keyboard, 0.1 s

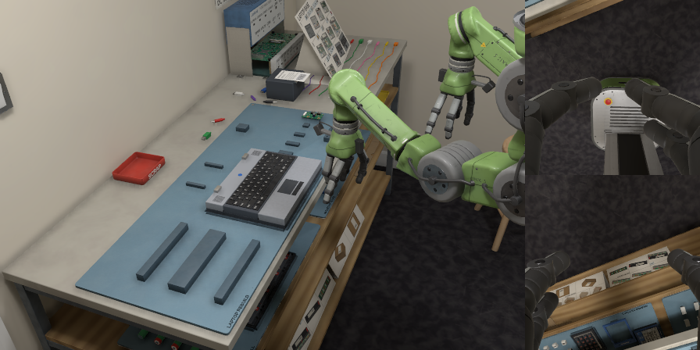R 453 691 1238, 0 100 0, -71 0 -70, 77, tips 18 -41 154, 18 52 152, -18 89 139, -18 -56 151. L 154 761 1091, 0 100 0, 71 0 70, 17, tips 18 17 147, 18 -16 147, -18 -90 139, -18 34 146. Base. Camera 1726, -3 55 83, 100 6 0

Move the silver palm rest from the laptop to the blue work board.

R> x35 thumb 0 1 0 index 0 -8 -1 ring 0 1 0 L> x1
